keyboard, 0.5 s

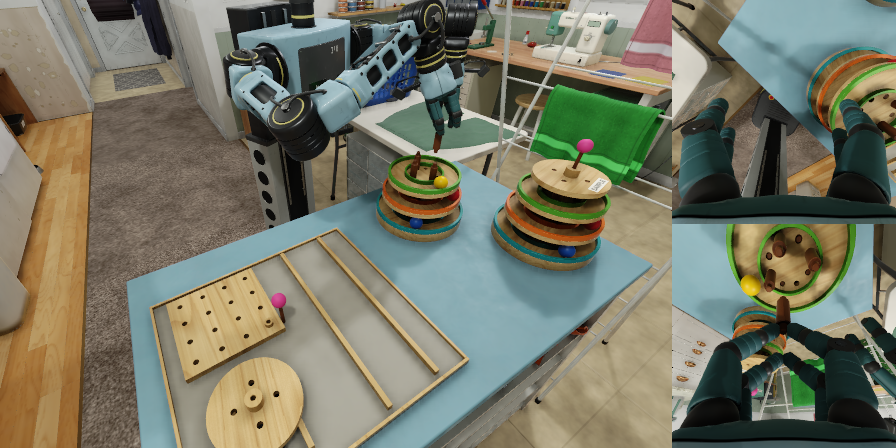R 244 290 703, 40 92 -1, 1 0 100, 5, tips 18 -11 130, 19 10 130, -19 5 129, -19 -8 129. L 288 332 882, 0 100 0, -23 0 -97, 112, tips 19 66 131, 19 -66 131, -19 -66 131, -19 66 131. Base. Camera 555, -2 63 77, 100 3 0

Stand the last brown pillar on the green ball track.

R> d7 f40 w13 q2 x5
